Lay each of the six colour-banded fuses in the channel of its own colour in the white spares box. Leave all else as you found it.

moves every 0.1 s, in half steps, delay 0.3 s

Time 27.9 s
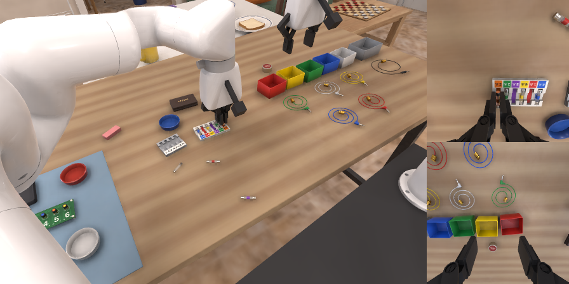C546 R554581419500600500411500453066e618493337 L499613382501600500410500456005e442537293

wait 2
L500500500500498500540
L500500500500498500540
L500500500500498500540
L501498499500496500540
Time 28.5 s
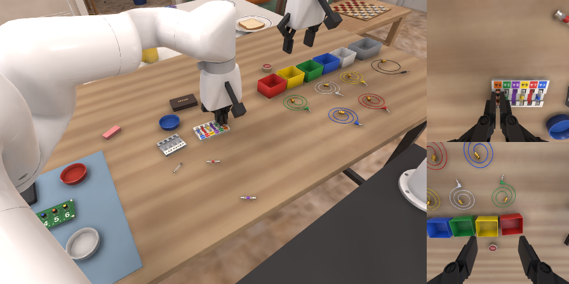C546 R554581419500600500411500454066e618493337 L499614382500600500410500456006e442537293

L502486490500492500523
L505472476500486500500
L512468449500476500500
L518472421500466500500
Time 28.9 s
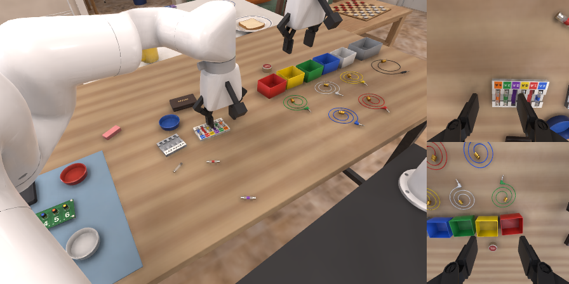C546 R554581419500600500411500454066e618493337 L499613382500600500412500453065e442537293

L521478401500458500500
L523486391499450499500
L524498387499448499500
L523502386499448499500
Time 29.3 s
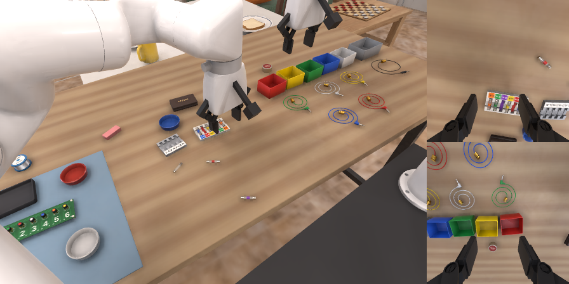C546 R554581419500600500411500453066e618493337 L502606369500600501423500436066e439530286

L523510386497448500500
L523516389497446500500e492474441
L521524401499452499500e494482450
L515530418499458499500e499486462
